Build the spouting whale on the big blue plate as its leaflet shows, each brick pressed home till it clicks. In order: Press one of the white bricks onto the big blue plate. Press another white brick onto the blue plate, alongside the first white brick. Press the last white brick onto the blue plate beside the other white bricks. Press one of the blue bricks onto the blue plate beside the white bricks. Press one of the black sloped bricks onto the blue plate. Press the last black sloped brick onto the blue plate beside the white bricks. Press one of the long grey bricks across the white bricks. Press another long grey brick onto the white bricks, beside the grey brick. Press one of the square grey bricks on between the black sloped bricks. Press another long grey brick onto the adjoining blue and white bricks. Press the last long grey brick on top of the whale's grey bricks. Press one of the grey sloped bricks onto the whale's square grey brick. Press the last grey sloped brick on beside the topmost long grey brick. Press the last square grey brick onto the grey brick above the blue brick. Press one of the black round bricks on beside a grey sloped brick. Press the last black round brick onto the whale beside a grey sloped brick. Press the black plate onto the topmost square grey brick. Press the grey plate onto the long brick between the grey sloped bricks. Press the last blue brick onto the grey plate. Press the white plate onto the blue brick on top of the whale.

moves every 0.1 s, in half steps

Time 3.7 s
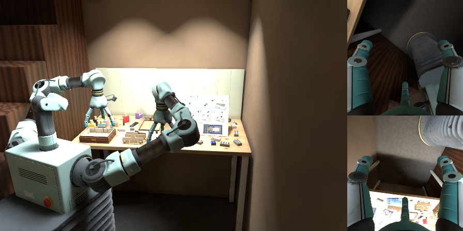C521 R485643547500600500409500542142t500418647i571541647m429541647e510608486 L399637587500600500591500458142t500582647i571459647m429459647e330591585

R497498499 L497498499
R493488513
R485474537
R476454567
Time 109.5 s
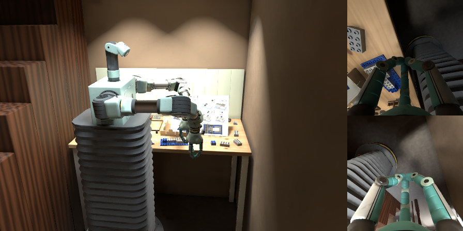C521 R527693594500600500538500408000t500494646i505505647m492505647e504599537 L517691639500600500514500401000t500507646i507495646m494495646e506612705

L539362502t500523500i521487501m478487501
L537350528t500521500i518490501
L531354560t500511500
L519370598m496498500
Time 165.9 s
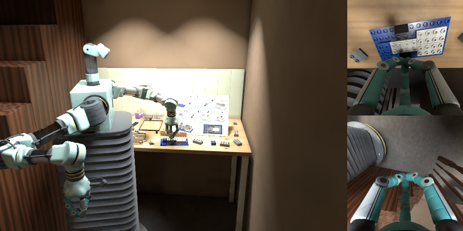C521 R414669446500600500460500408000t500494646i505506647m492505647e347619465 L494693661500600500592500539000t500506646i506495647m492495646e444629710

R475490491500510500500e481420507
R475490491e486366503 Le500500500
R473490491501506502500e505314502 Lm504501498
R474490493500508500500e529282503
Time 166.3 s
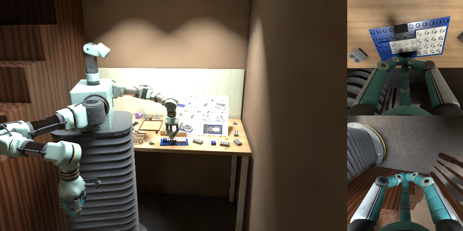C521 R410668444499600500456500410000t500494646i505506647m492505647e344600466 L494693661500600500592500539000t500506646i506495647m492495647e444629710

R473486491502508499500e560272507
R471480488501508497500e583284513 Lm504501498
R473482487e583332513
R481486490e557400511
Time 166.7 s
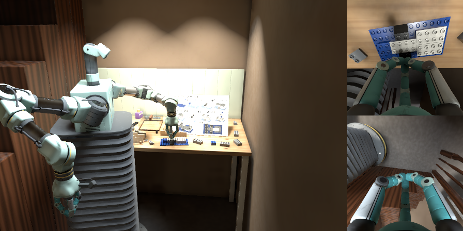C521 R406666443499600501452500412000t500494646i505506647m492505647e355566467 L494693661500600500592500539000t500506646i506495647m492495646e444629710

hold
R494496497499500498500
Lm505501498
hold
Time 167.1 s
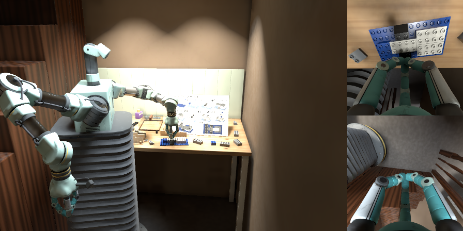C521 R405666442500600500452500412000t500494646i505506647m492505647e358561468 L494693661500600500592500539000t500506646i506495647m493495646e444629710

Lt500498499
hold
R499498503
R497498504
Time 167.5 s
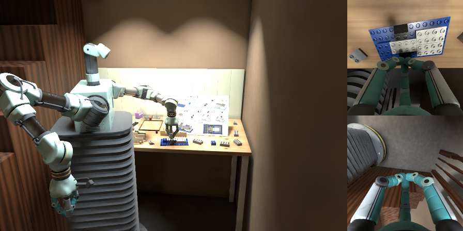C521 R405666442500600500452500412000t500494646i505506647m492505647e358561468 L494693661500600500592500539000t500506646i506495647m493495646e444629710

R497498504
hold
Lt500497499
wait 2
B502499501
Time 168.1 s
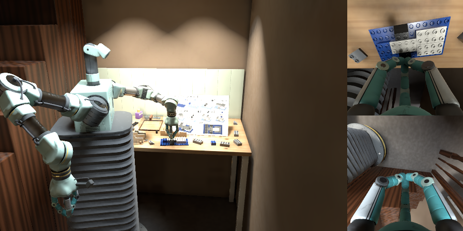C521 R405666442500600500452500412000t500494646i505506647m492505647e358561468 L494693661500600500592500539000t500506646i506495647m493495646e444629710

B506498502
B513495504
B521493507
B529490510
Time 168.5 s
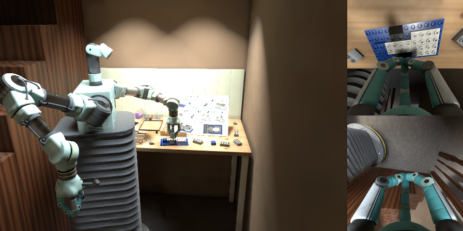C521 R413665441500600500453501412000t500494646i505506647m492505647e365561467 L498693661500600500591500541000t500506646i506495647m493495646e448629710

B535488512
B541485513
B547483515
B552482517
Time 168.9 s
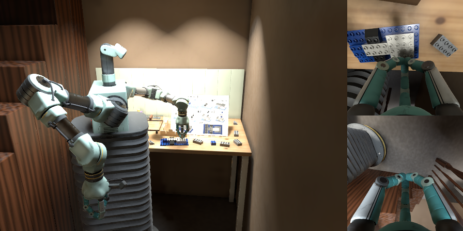C521 R437665439500600500457500410000t500494646i505506647m492505647e386561462 L514693662500600500590500544000t500506646i506495647m493495646e460629708

B556481519
B560480520
Rt500504499 B563478521
B565478521
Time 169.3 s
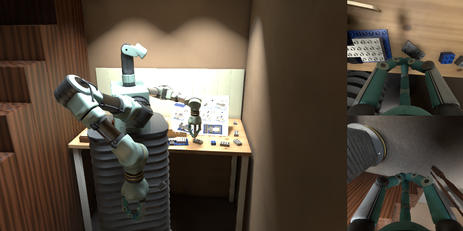C521 R472666437500600500462500407000t500494646i505506647m492505647e418561458 L535693664500600500587500549000t500506646i506495647m493495646e478629708

B566477522
Rt500503498 B567477522
B567477522
B565478521
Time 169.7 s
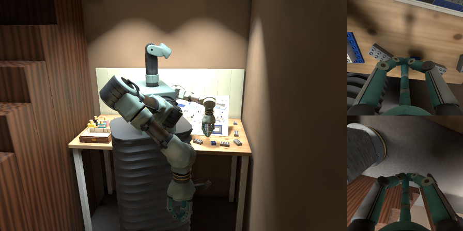C521 R505666437500600500467500405000t500494646i505506647m492505647e454561455 L556693667500600500584500554000t500506646i506495647m493495646e499629708

Ri495497498 B562479521
B559480520
B556481518
Ri495497497 B551482516
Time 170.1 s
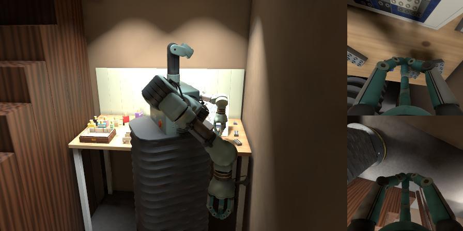C521 R542666440500600500473500404000t500494646i505506648m492505647e487561454 L579693673500600500581500559000t500506646i506495647m493495646e517629710

B546484515
B540486514
B534488512
B527490509
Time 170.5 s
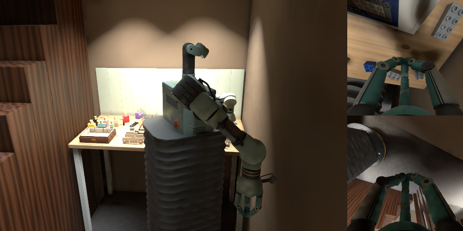C521 R564666442500600500477500403000t500494646i505506647m492505647e510561455 L592693676500600500578500562000t500506646i506495647m493495646e529629711

B520493506
B512496504
B505498502
hold
